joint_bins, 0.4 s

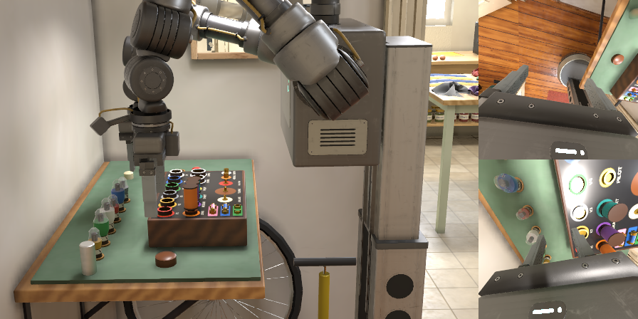R joints 105 21 -111 111 -70 8 -91, 480 -150 175, 0 0 -100, -100 0 0, 52. L joints 141 -14 137 134 37 18 162, 388 358 273, 0 0 -100, 0 -100 0, 110. Torso joints 802. Base. Camera 247 1381 644, 0 -96 -29, -100 1 -2

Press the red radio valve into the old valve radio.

112 124 112 59 138 135 66 120 128 128 128 128 128 128 128 255 128 128 128 128
